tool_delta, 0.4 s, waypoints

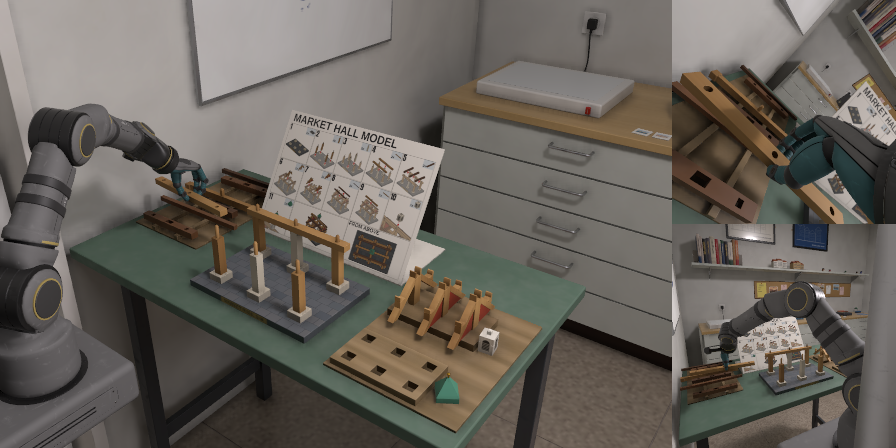R -343 696 1431, 7 99 8, 69 -11 71, 15, tips 13 25 104, 17 53 105, 3 53 105. Base. Camera 803, 0 48 88, 100 0 0

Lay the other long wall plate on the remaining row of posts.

R338466448501501495485t501513496i500492497m500497499 B500500500
